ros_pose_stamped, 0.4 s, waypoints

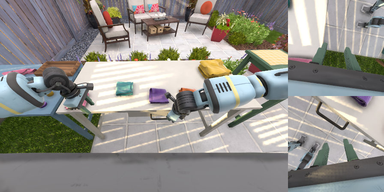R 427 -162 838, 20 3 -98, 73 -67 13, 38. L 439 289 912, 0 -17 -99, -100 1 0, 45. Base. Head 0 52. Camera 162 0 1361, 62 0 -78, 0 -100 0
right_pose: {position: {x: 0.4272, y: -0.1617, z: 0.8384}, orientation: {x: 0.909, y: 0.404, z: 0.099, w: 0.029}}
right_gripper: {position: 0.0383}
left_pose: {position: {x: 0.4391, y: 0.2891, z: 0.9115}, orientation: {x: 0.702, y: -0.707, z: 0.062, w: 0.060}}
left_gripper: {position: 0.0448}
base: {forward: 0.0000, left: 0.0000, turn_left: 0.000}
head: {pan: -0.001, tilt: 0.899}

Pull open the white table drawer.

right_pose: {position: {x: 0.4272, y: -0.1467, z: 0.8184}, orientation: {x: 0.843, y: 0.515, z: 0.131, w: 0.082}}
left_pose: {position: {x: 0.4388, y: 0.2886, z: 0.9107}, orientation: {x: 0.701, y: -0.707, z: 0.060, w: 0.067}}
base: {forward: -0.0001, left: -0.0001, turn_left: 0.001}
head: {pan: 0.001, tilt: 0.898}
